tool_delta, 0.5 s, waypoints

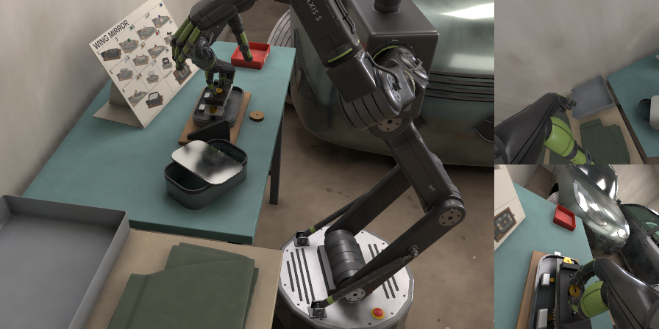R -84 878 1446, 1 100 1, 64 -2 77, 16, tips 14 31 124, 24 63 125, 5 62 125, -10 42 56, -22 42 51. L -54 439 833, 0 100 0, 100 0 9, 96, tips 15 12 123, 21 -106 124, 4 -106 125, -13 -107 122, -28 -104 102. Base. Camera 1791, 1 63 77, 100 -1 0

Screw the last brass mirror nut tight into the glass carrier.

R502499500501500628486t505520493i498489496m500492497r500500500l501499501 L501501499500500500500 B500500500
